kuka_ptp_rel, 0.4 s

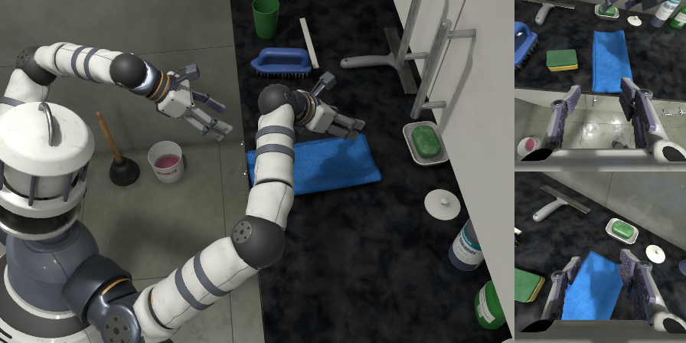R joints 151 30 60 75 84 70 54, 633 -262 1053, 67 -27 -69, -24 -96 13, 65. L joints 132 26 102 101 91 67 43, 468 -47 1052, 47 -54 -70, -66 -74 13, 66. Torso joints 390. Camera -22 -597 1972, 40 36 -84, 64 -77 -3

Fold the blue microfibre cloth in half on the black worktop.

R: PTP_REL {A1 5.97, A2 10.39, A3 4.73, A4 12.68, A5 -1.09, A6 6.10, A7 2.12}
R: GRIP(65.2)
L: PTP_REL {A1 4.78, A2 2.63, A3 2.25, A4 4.16, A5 2.65, A6 4.25, A7 1.48}
SET_torso({t1 -4.3})
